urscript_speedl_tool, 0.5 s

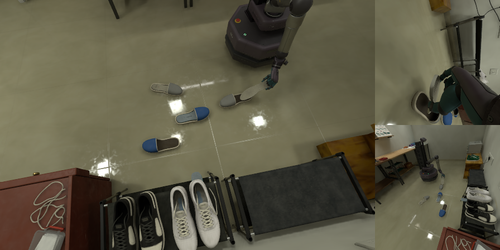R 552 1172 775, -55 82 -16, 26 -1 -96, 37, tips 15 11 124, 15 81 125, 6 45 63, -10 43 56, -22 42 51. Base. Camera 1308, -3 93 36, 100 3 0

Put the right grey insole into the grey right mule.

speedl(in_tool([0.004, 0.008, 0.066, 0.02, 0.00, 0.03]), a=5)
rq_move(198)
set_thumb([0.000, 0.000, 0.000])
set_index([0.000, 0.000, 0.000])
set_middle([0.000, 0.000, 0.000])
set_ring([0.000, 0.000, 0.000])
set_little([0.000, 0.000, 0.000])
set_base([0.000, 0.000, 0.000])
